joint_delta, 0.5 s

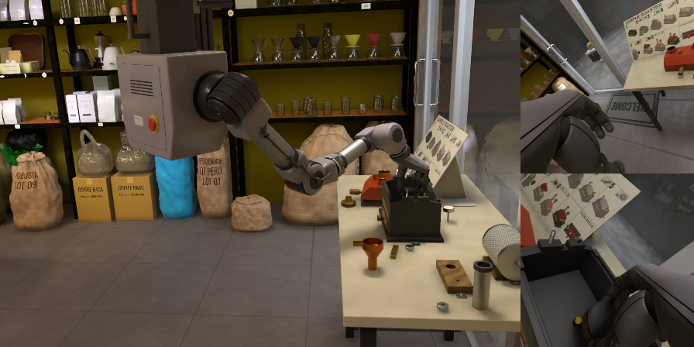R joints 39 -3 68 -14 -72 19, 685 -270 129, -1 1 -100, 96 -29 -1, 45, tips 16 14 124, 23 75 125, 5 74 125, -12 43 56, -28 40 50. L joints 28 48 124 49 -104 25, 496 410 345, -1 -1 -100, -100 0 1, 40, tips 15 -19 124, 23 -74 125, 5 -75 126, -13 -75 122, -34 -75 109. Torso joints 478. Base. Camera -672 -1222 662, 59 76 -27, 78 -62 -5

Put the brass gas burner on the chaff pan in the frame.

R516489402485585521485t502530493i499483496m500485495r500500500l500500500 L501500499500500500499t500501500i500500500m500499500r500500500l500500500 B500500500
